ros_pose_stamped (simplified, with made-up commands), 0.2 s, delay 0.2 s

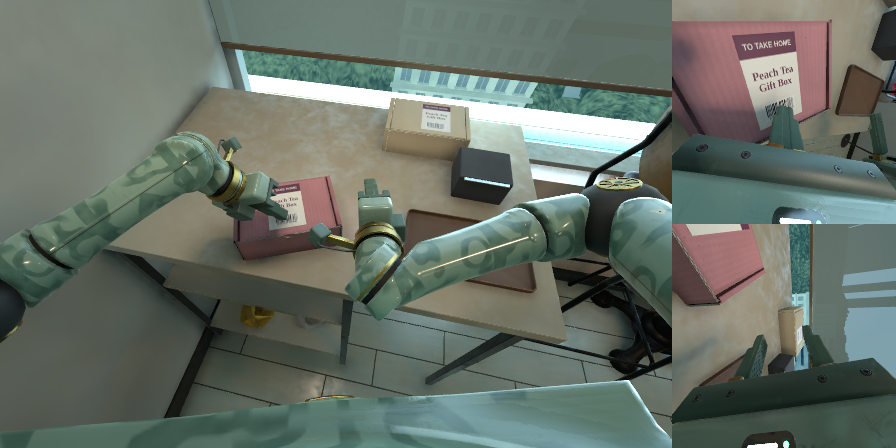R 453 -92 166, 92 -10 -37, 37 5 93, 50. L 483 81 99, 14 -52 -84, -29 -83 47, 0. Base. Camera 114 -6 582, 57 -4 -82, -7 -100 0
right_pose: {position: {x: 0.4530, y: -0.0919, z: 0.1655}, orientation: {x: 0.590, y: 0.580, z: 0.357, w: 0.433}}
right_gripper: {position: 0.0505}
left_pose: {position: {x: 0.4828, y: 0.0809, z: 0.0994}, orientation: {x: 0.952, y: -0.122, z: 0.107, w: 0.260}}
left_gripper: {position: 0.0000}
base: {forward: 0.0000, left: 0.0000, turn_left: 0.000}

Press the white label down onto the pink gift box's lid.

right_pose: {position: {x: 0.4529, y: -0.0917, z: 0.1658}, orientation: {x: 0.590, y: 0.580, z: 0.357, w: 0.434}}
left_pose: {position: {x: 0.4905, y: 0.1577, z: 0.1521}, orientation: {x: 0.951, y: -0.127, z: 0.106, w: 0.260}}
left_gripper: {position: 0.0330}
